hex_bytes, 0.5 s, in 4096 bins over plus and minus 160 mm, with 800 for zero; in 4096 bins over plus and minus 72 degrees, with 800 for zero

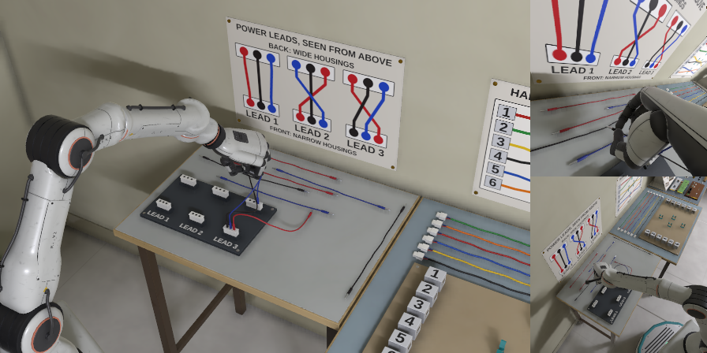R -117 1199 1459, -3 98 20, 98 -1 20, 0, tips 24 56 155, 27 75 157, 9 62 91, -14 58 81, -31 58 73. Base. Camera 2030, -4 64 77, 100 6 0

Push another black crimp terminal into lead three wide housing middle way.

72C74B30B7655466E2FFF80080080080080080080080D7EC7FA8267EF7F78137F8800800800
